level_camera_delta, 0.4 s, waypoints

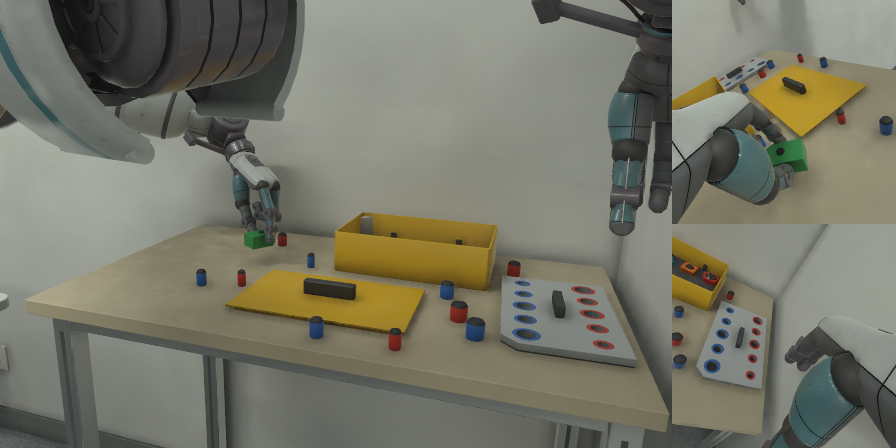R 309 114 544, 0 100 0, 58 0 81, 119, tips 21 -14 152, 30 130 154, 6 130 155. L -163 293 1066, -3 98 -21, -79 10 60, 2, tips 25 -61 148, 30 -113 155, 9 -55 92. Base. Camera 351, 0 25 97, 100 -2 0

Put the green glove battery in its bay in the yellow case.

R500500500 L625435469498481498498t501493497i500507500m500500500
